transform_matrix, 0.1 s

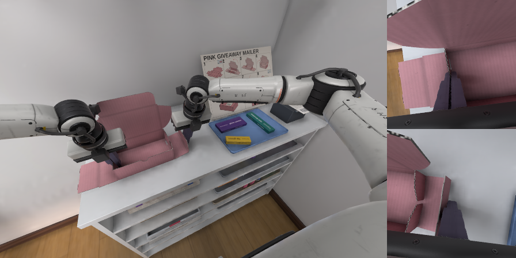R 542 -158 16, 24 9 -97, 8 -99 -7, 0. L 527 111 17, 26 1 -97, 4 -100 0, 2. Base. Head -22 42. Camera 146 -32 450, 69 -28 -67, -37 -93 0
right matrix: 0.968 0.076 0.239 0.542 0.056 -0.994 0.090 -0.158 0.245 -0.073 -0.967 0.016; gripper: 0.000
left matrix: 0.965 0.041 0.261 0.527 0.040 -0.999 0.010 0.111 0.261 0.001 -0.965 0.017; gripper: 0.002
base: 0.000 0.000 0.000
head: -0.384 0.734

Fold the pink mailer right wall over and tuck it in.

right matrix: 0.964 0.120 0.238 0.542 0.059 -0.966 0.250 -0.157 0.261 -0.227 -0.938 0.020
left matrix: 0.966 0.039 0.256 0.527 0.036 -0.999 0.016 0.112 0.257 -0.006 -0.967 0.008; gripper: 0.000
